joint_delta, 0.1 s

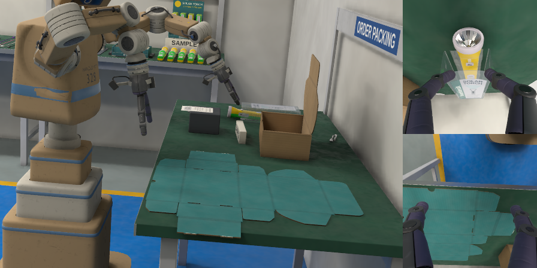R joints 153 63 -122 133 -84 21 66, 330 -374 911, 20 0 -98, 0 100 0, 126, tips 0 -74 146, 0 74 147. L joints 116 39 -119 79 -52 -3 41, 617 349 856, 56 -1 -83, 2 100 1, 46, tips 0 31 146, 0 -31 147. Torso joints 353. Base. Camera 493 -2064 1347, 0 97 -26, 100 2 8

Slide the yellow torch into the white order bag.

R504499502499498504499500 L508498493500500507503501t500500500i500500500 T498 B500500500
